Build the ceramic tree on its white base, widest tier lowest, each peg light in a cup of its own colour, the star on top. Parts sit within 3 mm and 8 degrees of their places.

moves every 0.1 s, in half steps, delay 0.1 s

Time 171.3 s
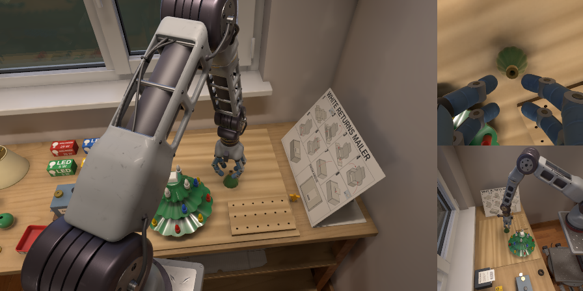C547 R504703410500600500597500475026t518479647i518521647m482521646r482479647e491553376

hold
hold
R498514499
R497528496
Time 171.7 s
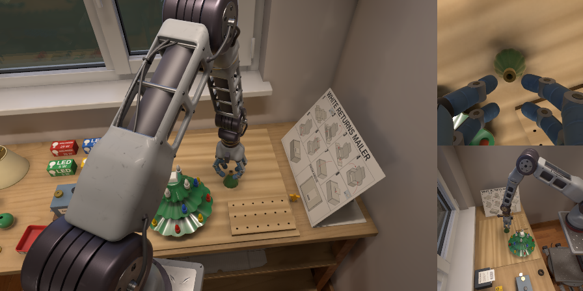C547 R504705410500600500597500475026t518479647i518521647m482521646r482479647e491554376

R497536496
R500530500
R500520500
hold
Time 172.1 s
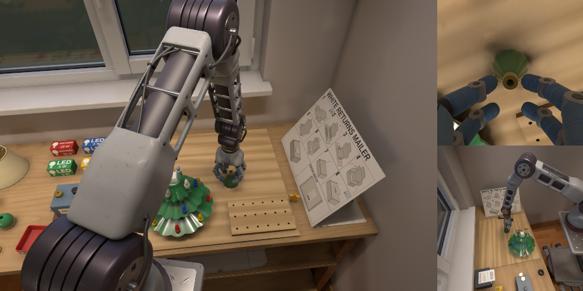C547 R504710410500600500597500475026t518479647i518521647m482521646r482479647e492559378

R500500500
Rt500502500i500498500m500499500r500502500
Rt500505500i500495500m500495500r500505500
hold
Rt500505500i500495500m500495500r500505500
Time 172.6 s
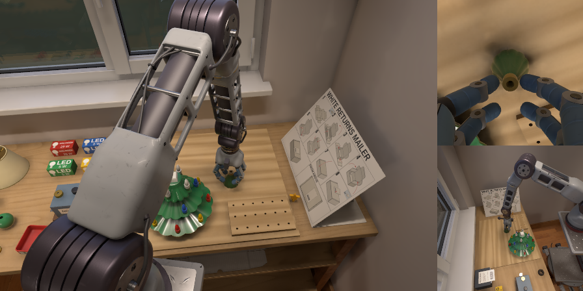C547 R504710410500600500597500475017t518483647i518517647m482517647r482483647e492559378

Rt500505500i500495500m500495500r500505500
Rt500505500i500495500m500495500r500505500
Rt500499500i500500499m500495500r500505500
Rt500499499i500500499m500495500r500505500
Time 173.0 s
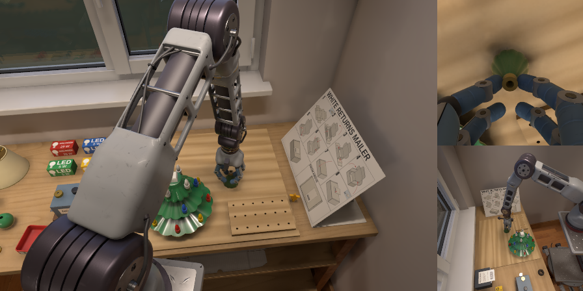C547 R504710410500600500597500475014t518485647i518515647m482512647r482488647e492559378

Rm500495500r500505500
Rm500495500r500505500
Rm500495500r500505500
Rt500503499i500494498m500495498r500505498
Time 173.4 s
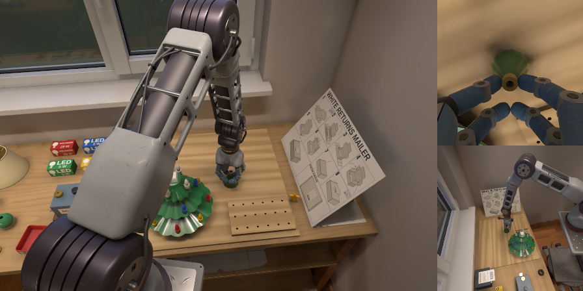C547 R504710410500600500597500475016t518484646i518516647m482507647r482493647e492559378

Rt500509497i500486495m500488493r500513493
Rt500515494i500478490m500480488r500520488
R500498500t500515493i500479490m500480488r500520488
R500494500t500515493i500479490m500479489r500520488
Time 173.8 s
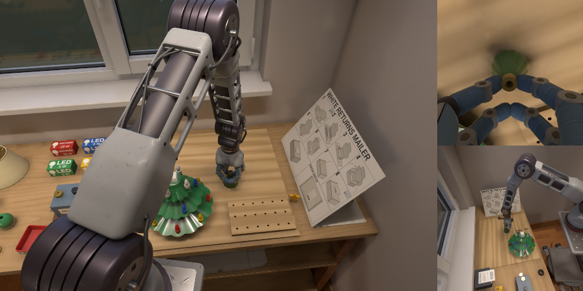C547 R504710410500600500597500475011t518486646i518513646m482505645r482495645e492559378

R498486499r500520489
R493474496
R485460490499502502500
R472442481
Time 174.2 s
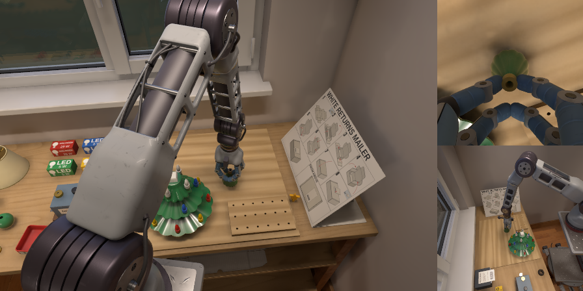C547 R502705409500600500597500474011t518487646i518513646m482505646r482495645e490554377

R458426472500504500500
R451416468
R450412466
R450412466499502502500
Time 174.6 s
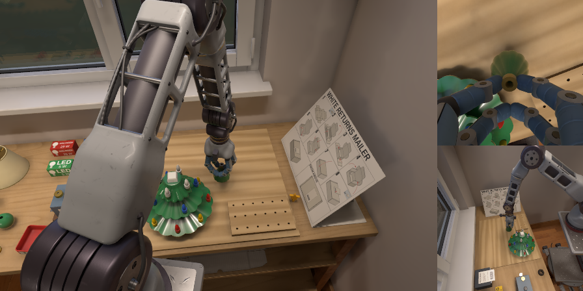C547 R493689403500600500596500473011t518487646i518513646m482505646r482495645e482538369

R449412467
R449412467
R449412467498500499500
R448414466
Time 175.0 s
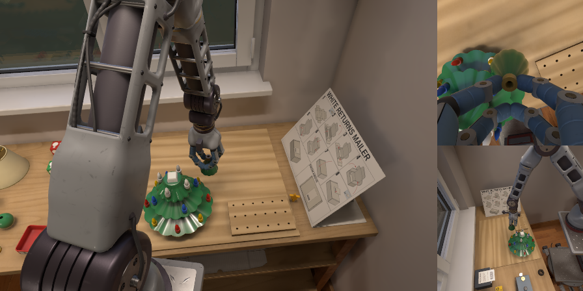C547 R483670396500600500596500472011t518487646i518513646m482505646r482495645e473522357

R443418466
R437424461499498502500
R432436458499496502500
R428464452500494500500
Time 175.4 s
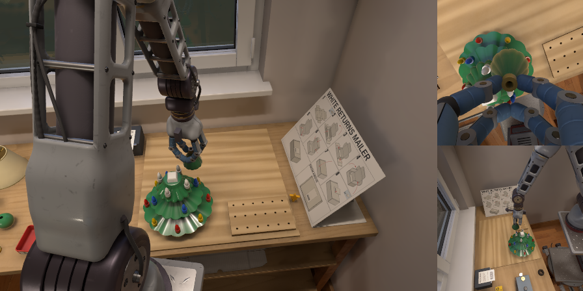C547 R470654388500600500596500473011t518487646i518513646m482505646r482495645e463509342

R428492452500494500500
R448512462499496502500
R472520476499498502500
R489516490
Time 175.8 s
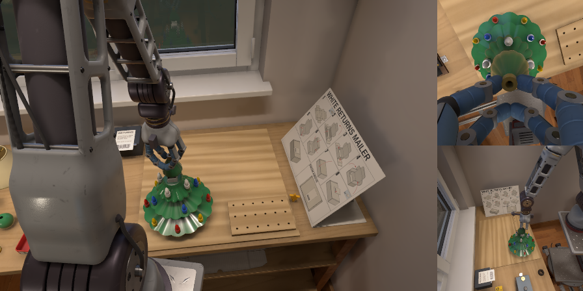C547 R459655380500600500597500476011t518487646i518513646m482505646r482495645e457507338

hold
R500500500
hold
R500500500500498500500
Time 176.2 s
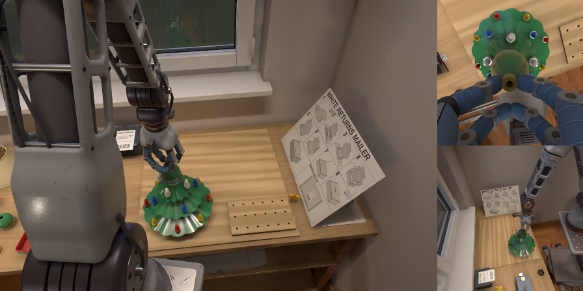C547 R458656379500600500597500476011t518487646i518513646m482505646r482495645e457508339

R501504498
R503510499500496500500
R503512499501496498500
R502510501503496499500
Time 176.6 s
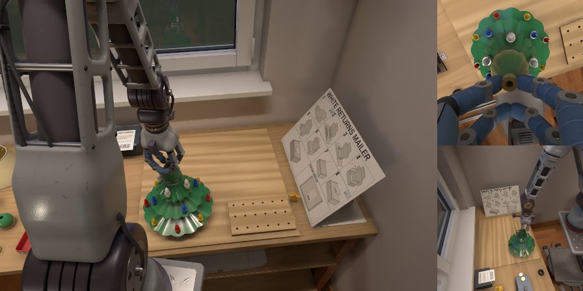C547 R459658379500600500598500478011t518487646i518513646m482505646r482495645e457509341

R500510500
R500512500
R500512500
R500512500
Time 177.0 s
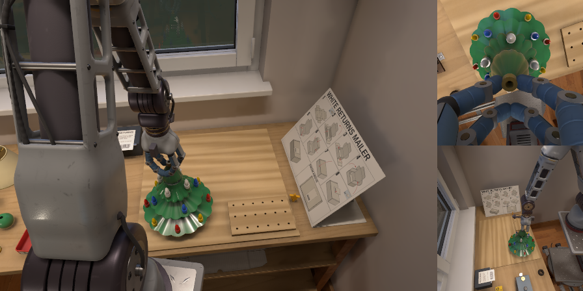C547 R459660379500600501598500479011t518487646i518513646m482505646r482495645e457510343

R500512500
R500512500
R500510500
R500508500
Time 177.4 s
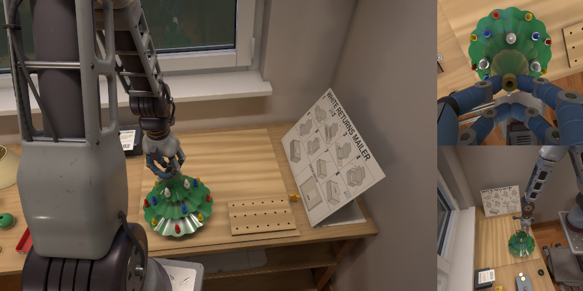C547 R459663379500600501598500479011t518487646i518513646m482505646r482495645e457511345

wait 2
R500502500t500512495i500483493m500483491r500516491
Rt500505498i500493497m500493497r500506497
Rt500499500i500500501m500501500r500499500
Ri500501500
Rt500499500m500501500
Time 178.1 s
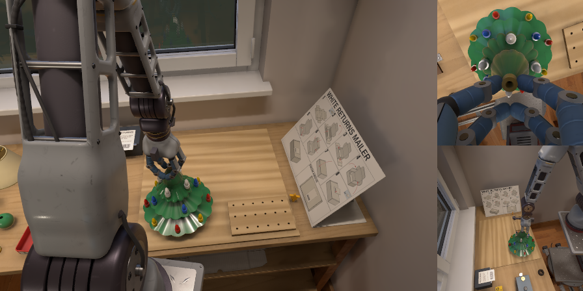C547 R459663379500600501598500479015t518485646i518515646m482507646r482493646e457512346

Rt500499500i500501500r500500499
Rt500498500i500502500m500502500r500498500
Rt500496500i500503500m500503500r500497500
Rt500497500
Rm500506500r500494500
R500498500m500508500r500492500
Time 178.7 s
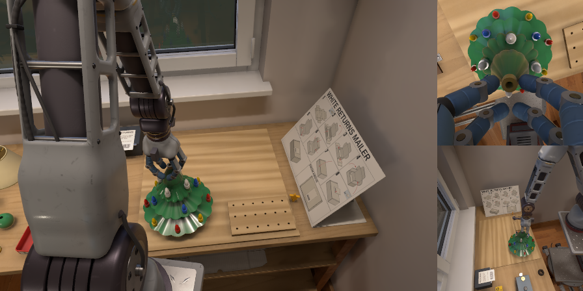C547 R459663379500600501598500479021t518481646i518518646m482512646r482488646e457512346

R502480501498498499500t500498501i500502501m500509501r500491501
R506462501498496499500t500499501r500493501
R530460507500486500500i500501500
R558476514500474500500t500501500m500501500r500499500
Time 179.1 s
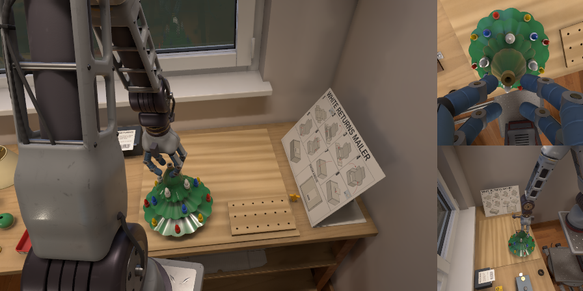C547 R461657380500600500599500484024t518480647i518520647m482519647r482481647e458508341

R581496517499466502500i500499500
R592512518500462500500
R596526518500462500500
R594534519500462500500
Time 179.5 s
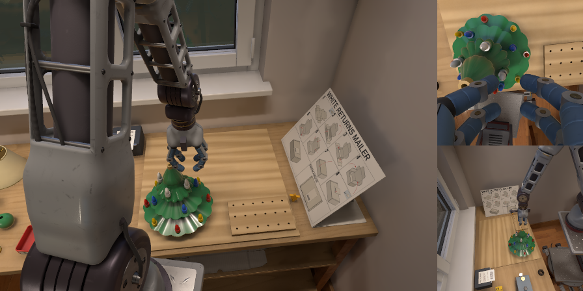C547 R479659384499600500600501510023t518480647i518519647m482519647r482481646e469511343

R593540516500462500500
R591544515501462498500
R589548514501462498500
R588550513499460497500
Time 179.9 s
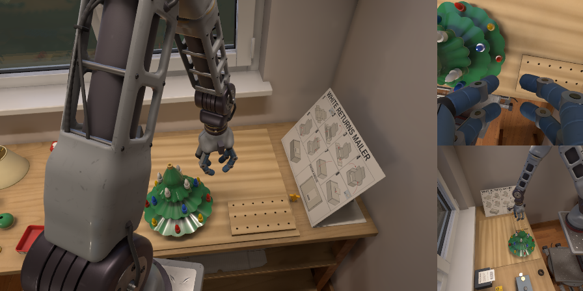C547 R498668387499600500593501536022t518480647i518519647m482519647r482481646e483520350

R585550510499460497500
R584552512501462498500
R582554511500462500500
R582556511500462500500
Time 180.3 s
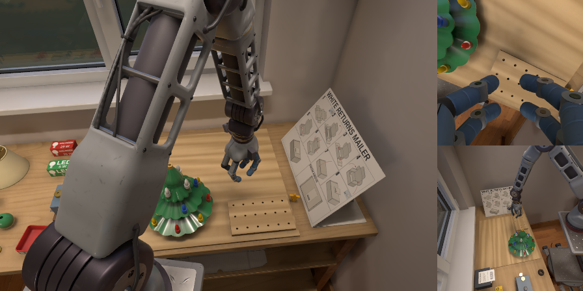C547 R516679389500600499579501561022t518481647i518519647m482519647r482481646e496530356

R580556510500462500500
R582556511501462498500
R579556512501462498500
R579556512501462498500
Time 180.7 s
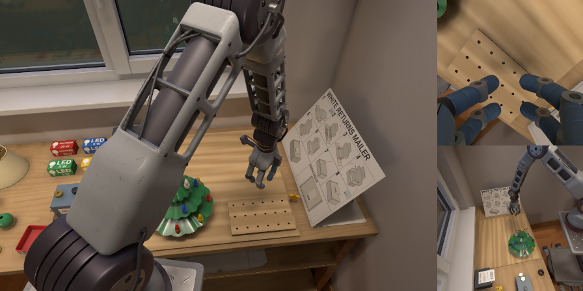C547 R533691392500600499560501580022t518480647i518519647m482519647r482481646e508543359

R580558510500462500500
R580558510500462500500
R576556510501462498500
R569554511501466498500
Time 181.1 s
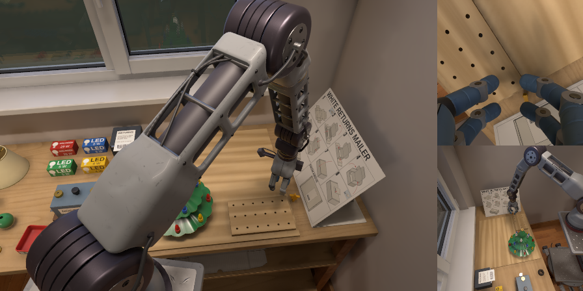C547 R549703394500600499535501593022t518481647i518519647m482519647r482481646e519557360

R552546509501474498500
R531536505500484500500
R513520502500492500500
hold
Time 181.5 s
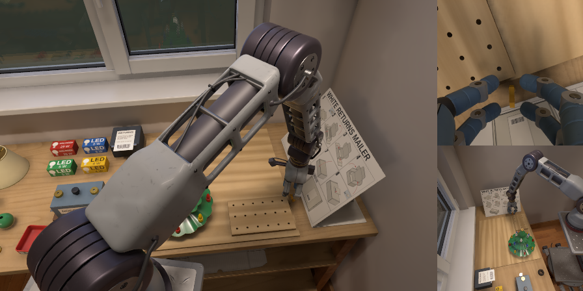C547 R557711395500600499522501597022t518481647i518519647m482519647r482481646e524567360

hold
hold
R500518500503500499500
R502534501t500502500i500498500m500498500r500501500
R500544500t500505500i500494500m500495500r500505500
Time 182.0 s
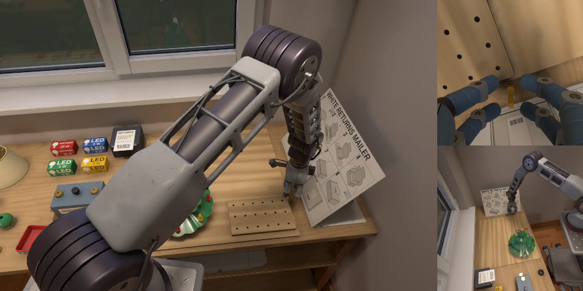C547 R557713395500600500522500598022t518481647i518519647m482519647r482481646e525569361

R500536500t500505500m500495500
R500524500t500505500i500494500m500495500r500505500
Rt500505500i500494500m500495500r500505500
Rt500505500i500494500m500495500r500505500
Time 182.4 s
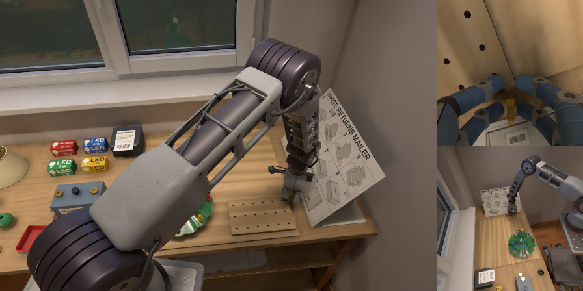C547 R557719395500600500522500598010t518486647i518512647m482514647r482486647e526574362

Rt500505500i500494500m500495500r500505500
Rt500500499i500494500m500495500r500505500
Rt500501499i500497499m500497499r500503499
Rt500506497i500489494m500489495r500511495
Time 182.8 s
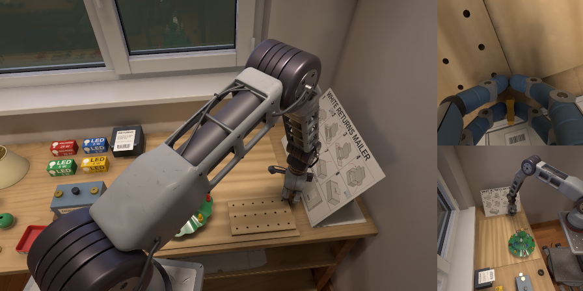C547 R557719395500600500522500597001t518490646i518507648m482510648r482489647e526574362

R498498499t500513495i500481489m500481490r500519490
R495478497t500514493i500477486m500477487r500522487
R487456495500498500500i500478487r500522488
R464438495500494500500m500478488r500521489
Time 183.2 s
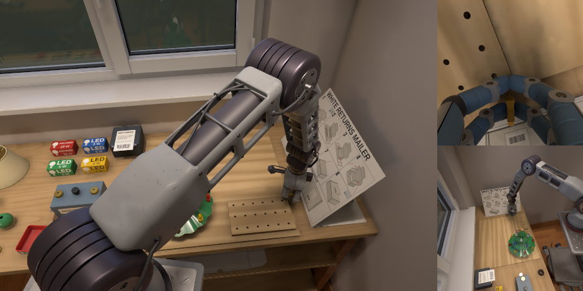C547 R557717395500600500522500597000t518495644i518505646m482509646r482491646e525569361

R437434492500492500500
R417432491500492500500t500508496i500484491m500482491r500518492
R409434489500492500500t500500499i500494497m500492497r500508497
R406436490500490500500t500497501i500499499m500496499r500503499
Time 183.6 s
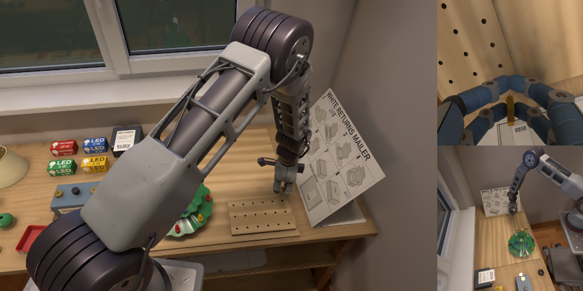C547 R543703393501600501517499599000t518494644i518505646m482509646r482491646e515553361

R405438487499490502500m500496498
R405440487497492501500t500499500r500504498
R405440487499492502500t500502499i500495498m500492497r500508497
R404440489500492500500t500508496i500487493m500483492r500517492
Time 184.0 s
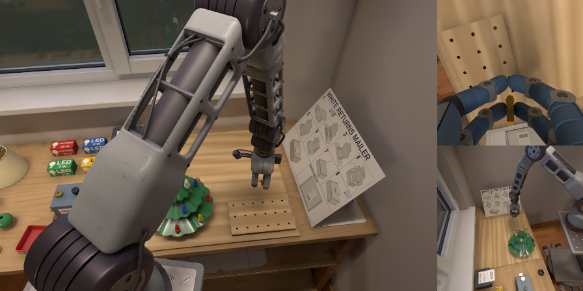C547 R523690391501600500511500599000t518491645i518505646m482510646r482490646e501538360

R404438489500492500500t500513494i500481489m500477488r500523488
R404438489499492502500t500506498i500490495m500486494r500514494
R406440490499492502500t500498501i500501500m500496499r500504499
R404440489499490502500
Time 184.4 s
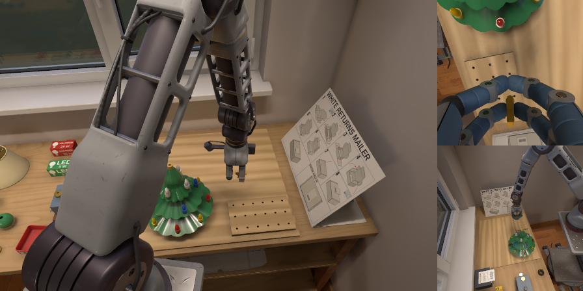C547 R503677388501600501505499600000t518492645i518504645m482509646r482490646e486525355

R404440489499490502500
R404440489499492502500t500502498i500496498m500492496r500508496
R404442489500492500500t500508496i500487494m500483492r500517492
R403442488500492500500t500513494i500481490m500477488r500523488
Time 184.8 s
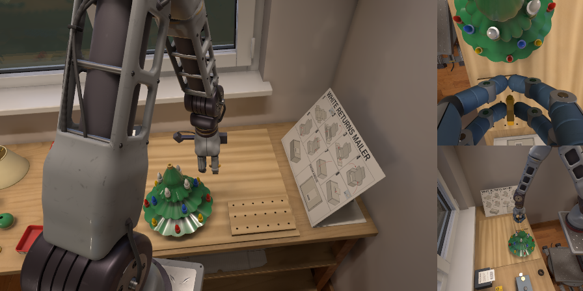C547 R483664386501600501498499600000t518491645i518505645m482510646r482490646e470514347

R403444491499492502500t500509496i500486493m500481491r500518491
R403450493499492502500t500501499i500497498m500491496r500508496
R407458493499492502500t500498501i500502501m500496499r500504499
R428480495499494502500m500496498
